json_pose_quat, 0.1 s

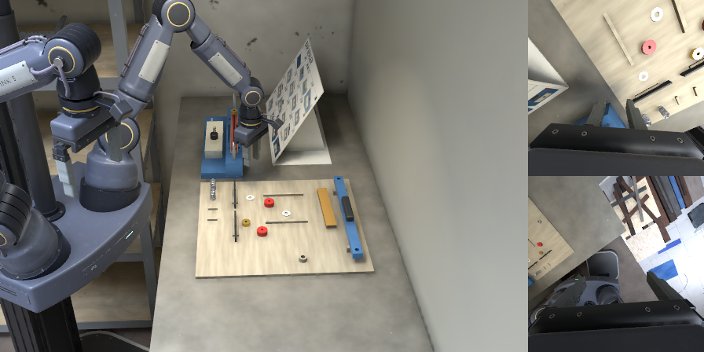R 381 -230 520, 0 0 -100, 0 -100 0, 110. L 299 507 101, 0 1 -100, -13 -99 -1, 36. Base. Camera 1055 -919 1138, -37 74 -56, 89 45 0
{"right": {"position": [0.381, -0.230, 0.520], "rotation": [0.001, 1.000, 0.000, -0.001], "gripper": 0.110}, "left": {"position": [0.299, 0.507, 0.101], "rotation": [0.005, -0.998, 0.066, 0.000], "gripper": 0.036}, "base": [0.000, 0.000, 0.000]}

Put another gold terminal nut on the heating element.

{"right": {"position": [0.380, -0.230, 0.520], "rotation": [0.000, 1.000, 0.000, 0.000]}, "left": {"position": [0.326, 0.450, 0.096], "rotation": [0.001, -0.999, -0.044, -0.001]}}
